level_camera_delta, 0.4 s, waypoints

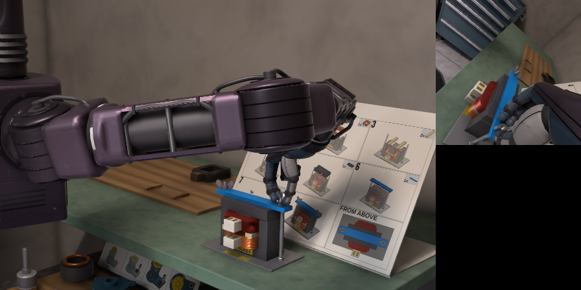R 115 330 1070, 1 100 -1, -60 1 80, 13, tips 13 27 104, 20 52 105, 5 52 105, -8 34 55, -18 33 50. Base. Camera 454, 0 22 98, 100 -1 0

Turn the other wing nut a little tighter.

R499499502501568500501t501501501i500500500m500500500r500500500l500500500 B500500500
